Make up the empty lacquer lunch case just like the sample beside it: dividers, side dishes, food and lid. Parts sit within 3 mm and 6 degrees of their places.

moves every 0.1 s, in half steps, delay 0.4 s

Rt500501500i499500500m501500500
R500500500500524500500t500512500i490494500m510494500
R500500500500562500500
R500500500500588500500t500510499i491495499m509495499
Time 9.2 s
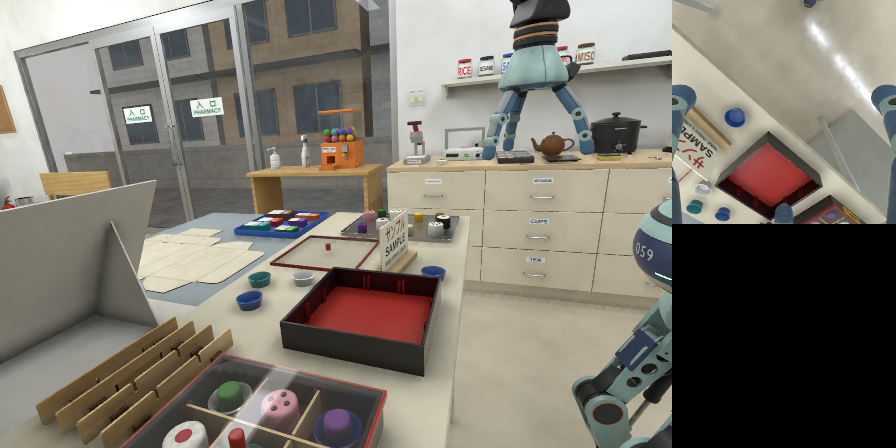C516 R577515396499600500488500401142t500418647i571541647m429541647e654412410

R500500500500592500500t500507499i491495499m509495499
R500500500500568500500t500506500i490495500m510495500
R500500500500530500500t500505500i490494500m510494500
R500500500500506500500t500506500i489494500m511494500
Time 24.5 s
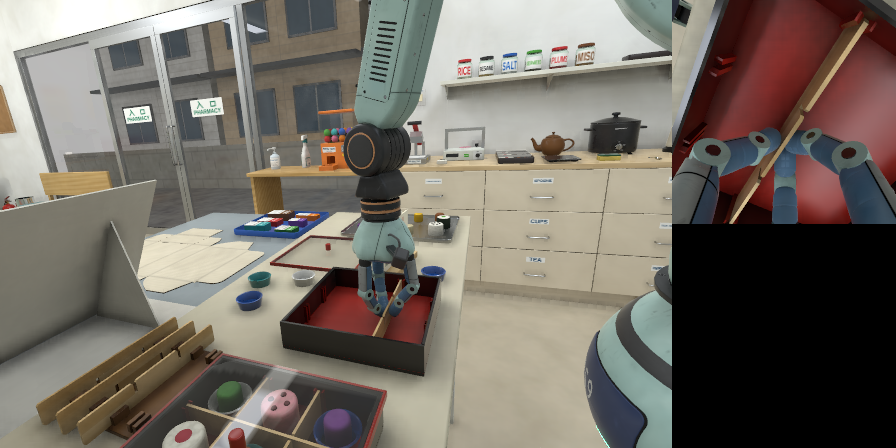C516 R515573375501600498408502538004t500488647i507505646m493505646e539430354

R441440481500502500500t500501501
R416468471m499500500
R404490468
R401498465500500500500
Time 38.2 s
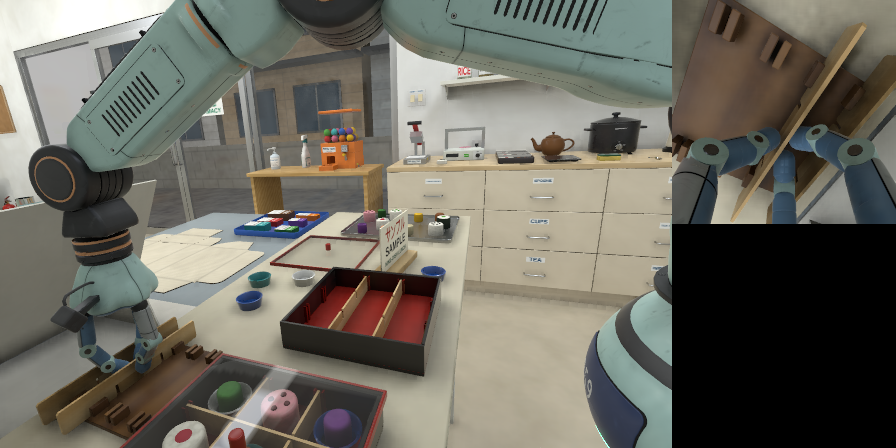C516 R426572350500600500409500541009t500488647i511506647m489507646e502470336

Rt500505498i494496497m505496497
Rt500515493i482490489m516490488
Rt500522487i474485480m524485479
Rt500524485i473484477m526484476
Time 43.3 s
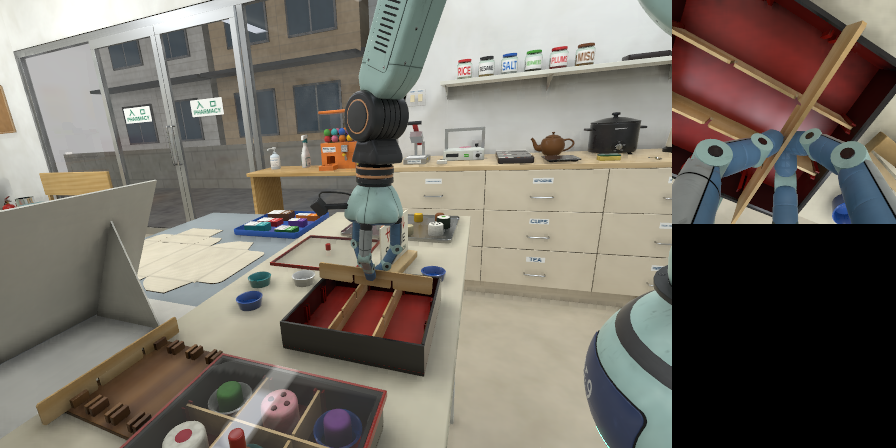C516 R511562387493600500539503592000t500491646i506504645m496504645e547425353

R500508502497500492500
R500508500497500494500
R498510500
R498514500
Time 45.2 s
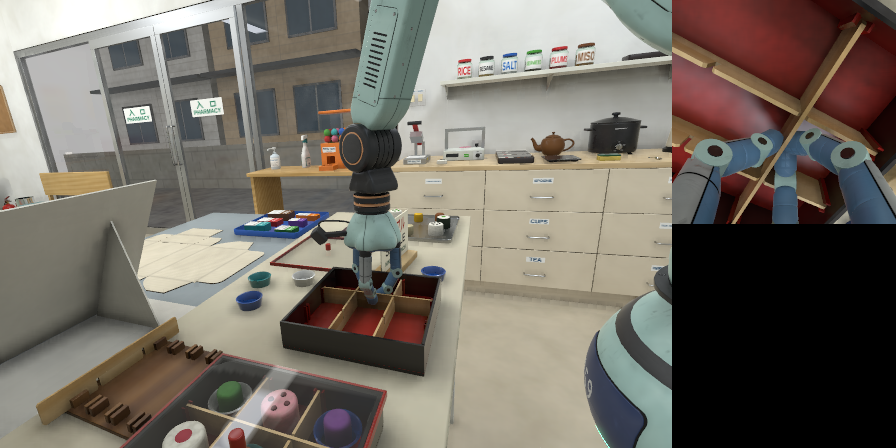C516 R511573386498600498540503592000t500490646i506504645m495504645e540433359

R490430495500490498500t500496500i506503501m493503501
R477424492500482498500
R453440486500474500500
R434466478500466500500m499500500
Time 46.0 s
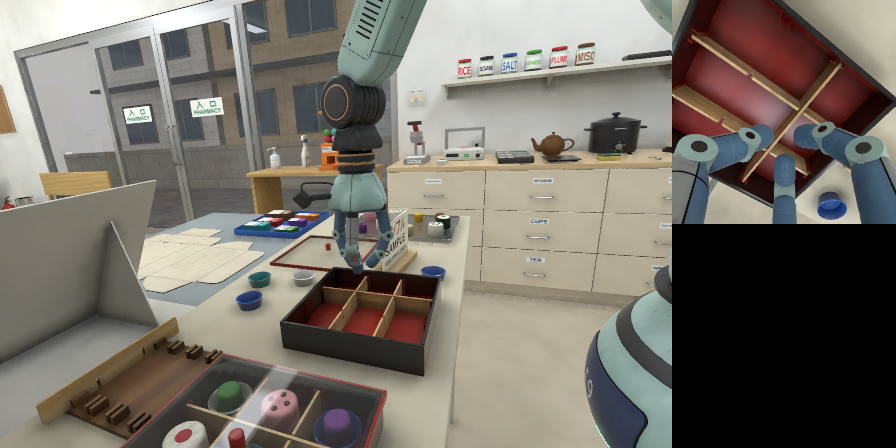C516 R504555384499600498525502597020t500482646i515509646m485509646e546425351

R418500471500464500500
R418500471500464502500
R416500471500464502500
R418500473500464502500
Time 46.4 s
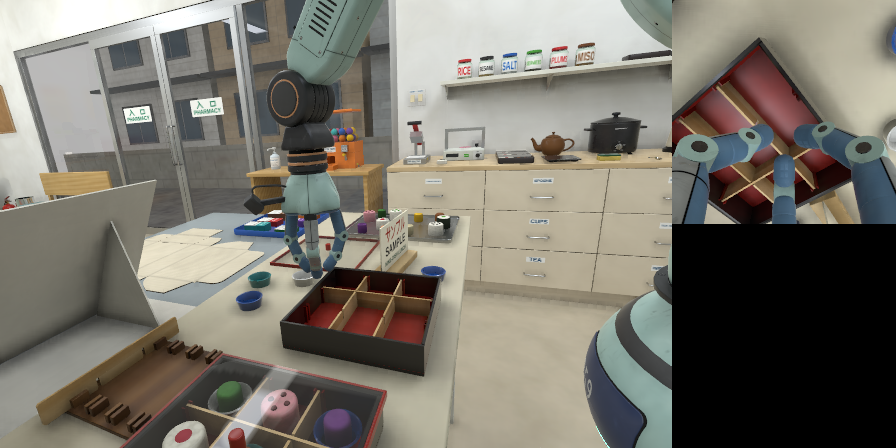C516 R486554378500600498497502600020t500482646i515509646m484509646e538428348

R418500473500462502500
R418502473500462502500
R418502473500464500500
R418500473500464500500
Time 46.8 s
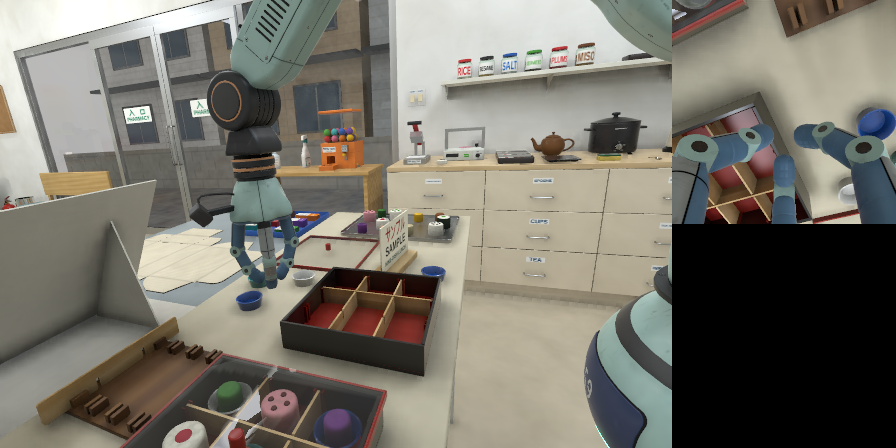C516 R468554372501600499469501595020t500482646i515509646m484509646e529435346

R416500471500464502500
R420500471500464502500
R420500471500464502500
R418502473500464502500
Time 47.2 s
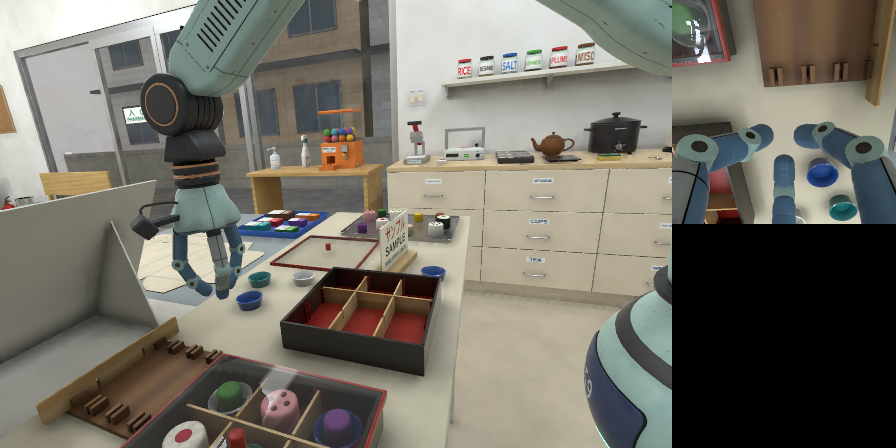C516 R450554365501600499444502583020t500482646i515509646m484509646e520443343

R416508473500464502500
R424516475502464502500
R449530484502470502500
R473540490500478502500
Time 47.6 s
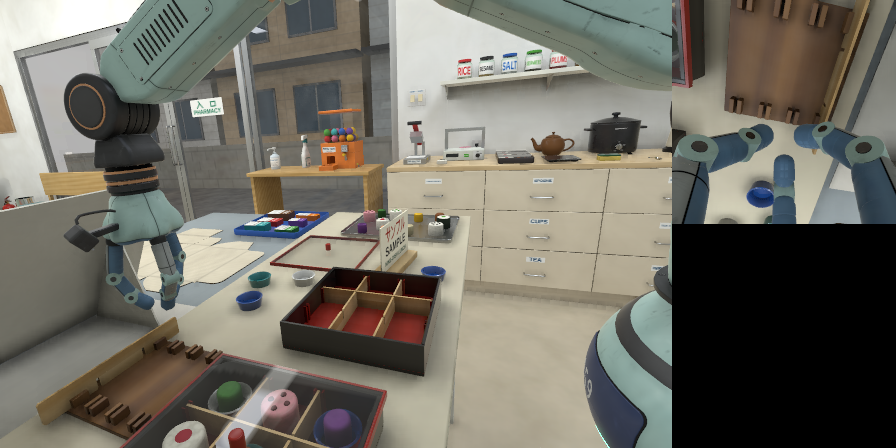C516 R432554359501600499423501564020t500482646i515509646m484509646e510456340

R488528497
R496508500500498502500
R500500500
hold
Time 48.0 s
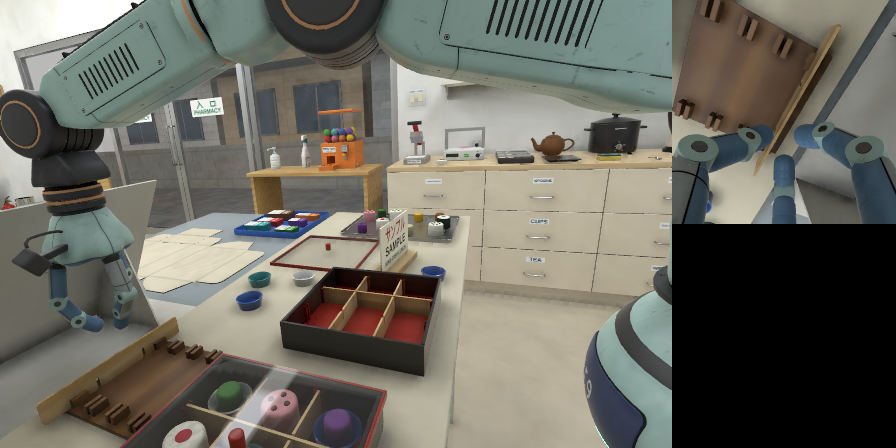C516 R418559354501600500410501543020t500482646i515509646m484509646e501475338

R500502500
R500514502
R500530500
R500538500
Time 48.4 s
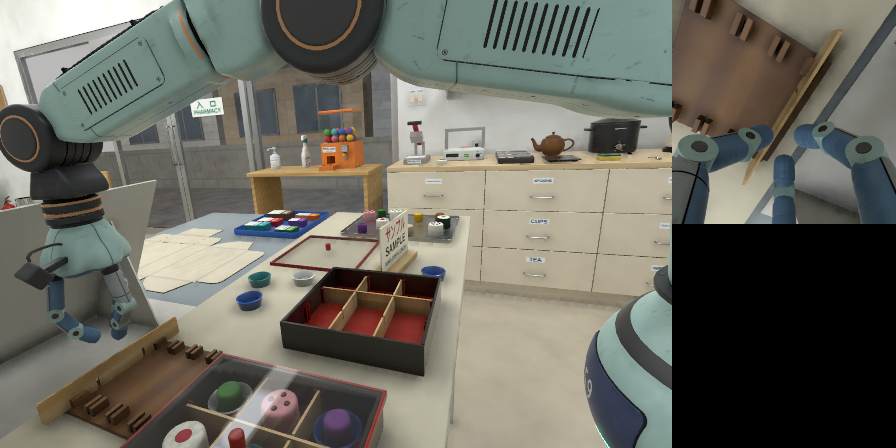C516 R417561354500600500409500541020t500482646i515509646m484509646e500478337

R500540500
R500536500
R500526500
R500514500
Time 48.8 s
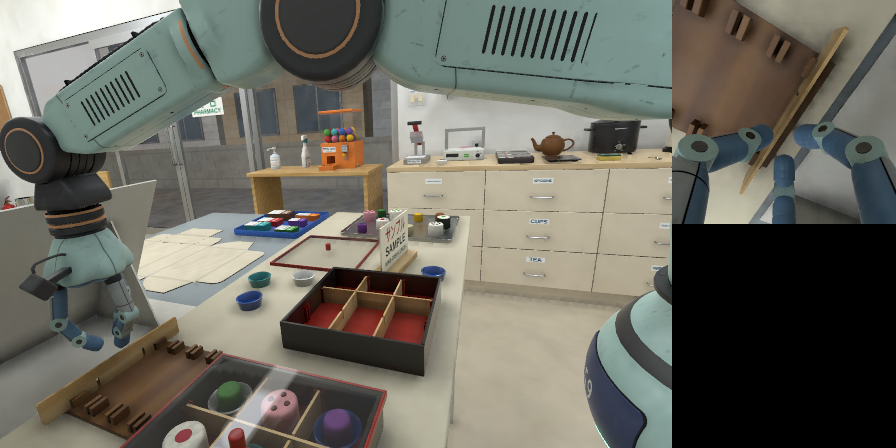C516 R417566354500600500409500541020t500482646i515509646m484509646e500480338

hold
hold
hold
Rt500504500i496498500m504497500
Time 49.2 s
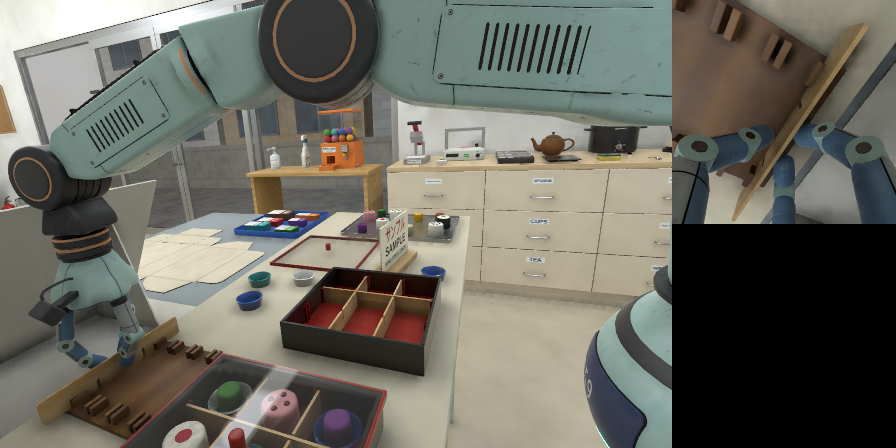C516 R417573354500600500409500541020t500482646i515509646m484509646e499484338

hold
Rt500504500i496498500m504497500
Rt500504500i496497500m505498500
Rt500504500i496497500m505498500
Rt500504500i496497500m505498500
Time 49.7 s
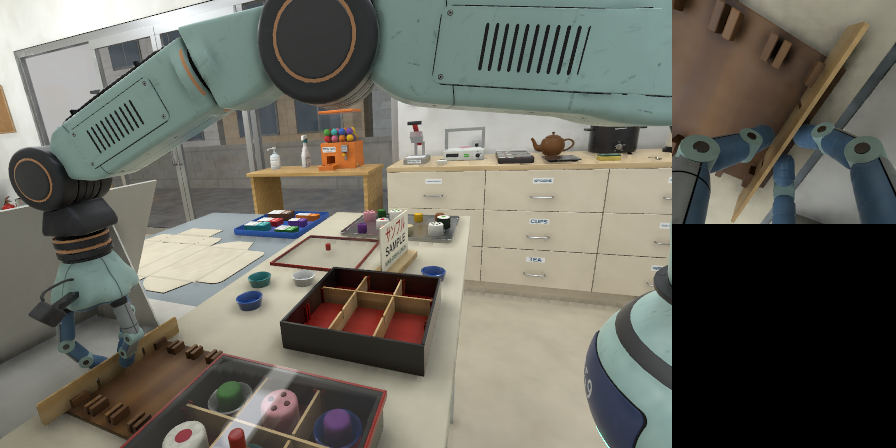C516 R417573354500600500409500541017t500484646i514508647m486508647e499484338

Ri495497500m505497500
Rt500499500i500500499m505496500
Rt500509495i489493493m510493493
Rt500518489i479487484m520487483
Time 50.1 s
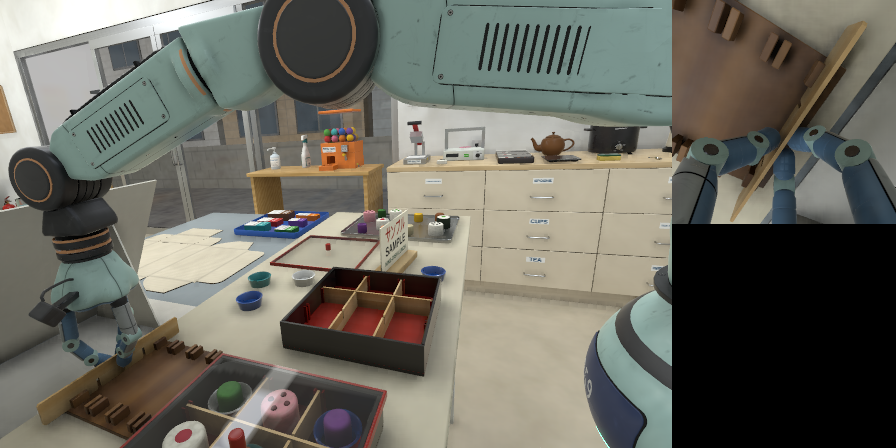C516 R417572354500600500409500541006t500488647i509505647m491506647e499484338

Rt500524485i472484476m527484474
Rm526484476
hold
hold
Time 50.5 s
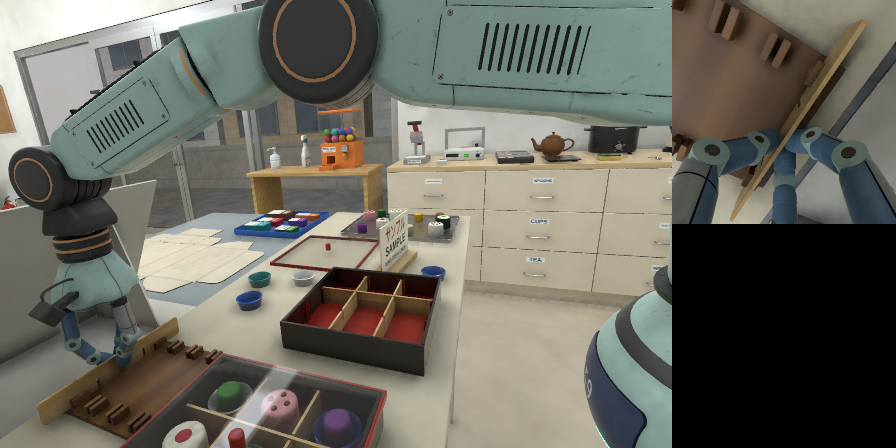C516 R417572354500600500409500541001t500489646i507504646m495504647e499484338

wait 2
R500496500
R500482500
R500464500500498500500
R506444501500492500500
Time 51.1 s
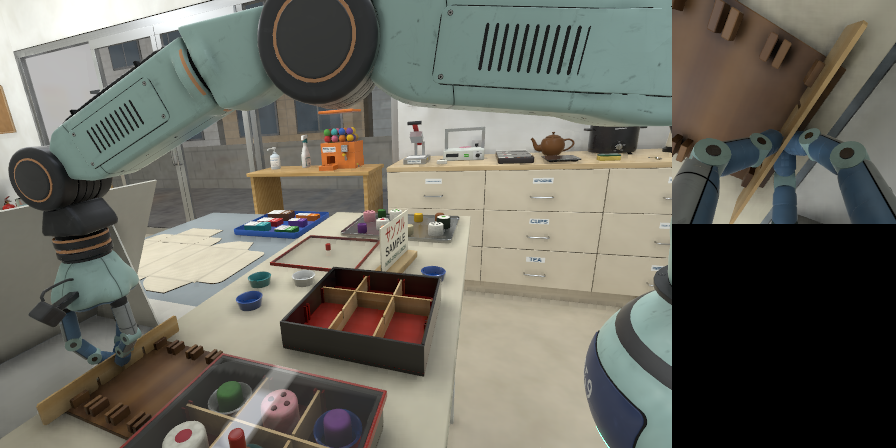C516 R417573354500600500409500541000t500490646i506503645m496503646e499484338

R518434502500486500500
R538440507498476500500
R555458511498468500500
R567478512498464500500
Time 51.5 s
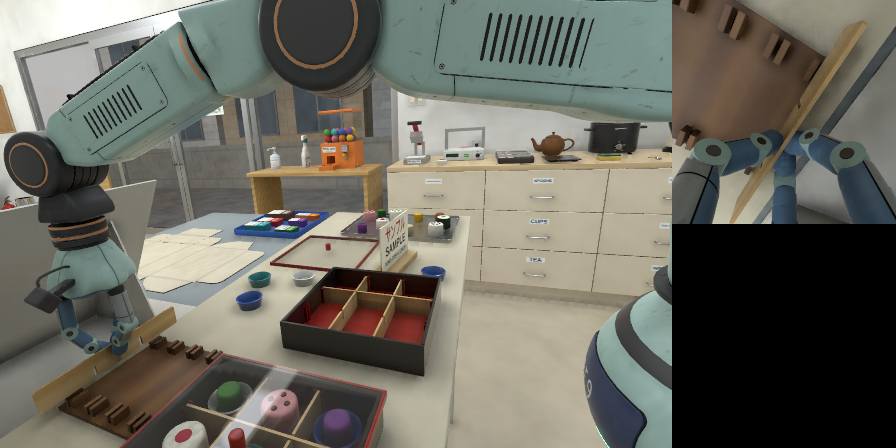C516 R417567354500600500408500540000t500490646i506503645m496503646e499482338

R571490512498462498500
R571498512498462498500
R573500512498462498500
R573500512498464498500
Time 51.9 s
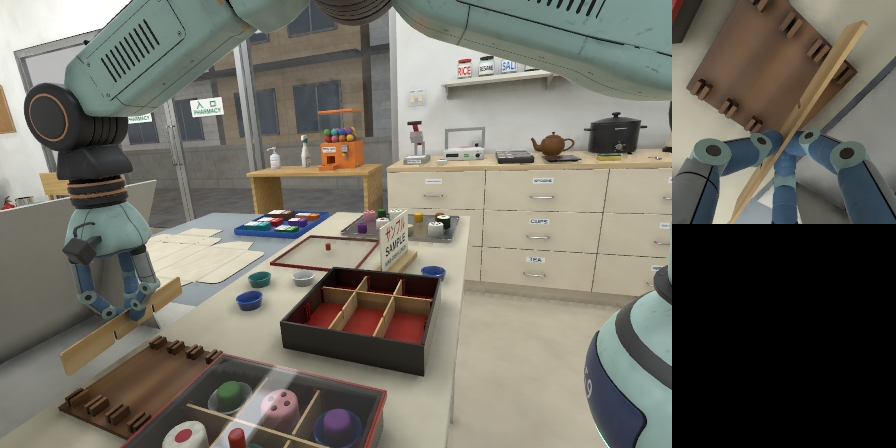C516 R426556356499600499402499521000t500490646i506503645m496503646e505465338

R573498512498464500500i474485478
R573498512498462500500
R573500514498462498500
R571500514498464498500
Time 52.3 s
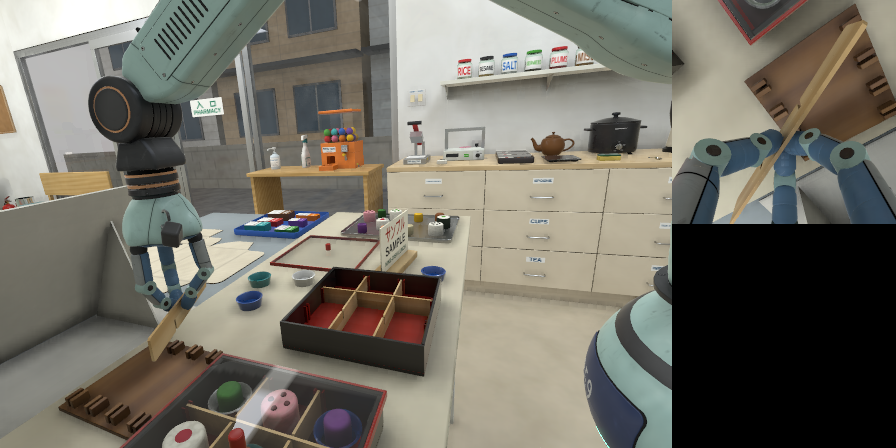C516 R443556359500600498400500491000t500490646i506503645m496503646e514450340

R573500514500464498500
R573500512500462498500
R571500512498462498500
R571500512498464498500
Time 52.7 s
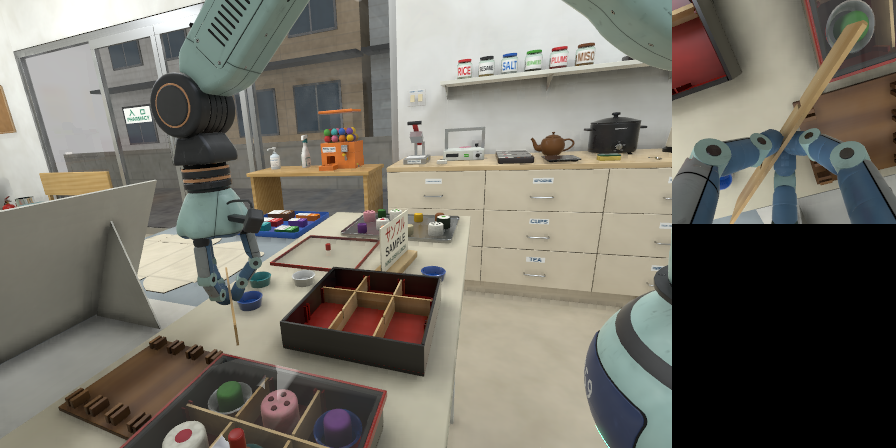C516 R459556361501600497407500464000t500490646i506503645m496503646e522440341

R573500512498464498500
R573498512500462498500
R571498512500462498500
R573500512500462498500
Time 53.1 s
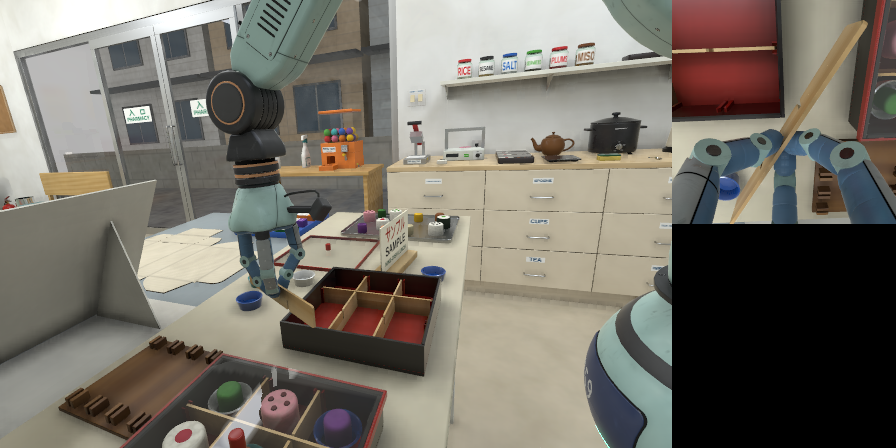C516 R475555364502600497421500439000t500490646i506503645m496504646e530433342

R573500512500464496500
R563500511500468496500
R551500508498476498500
R532500505498486498500
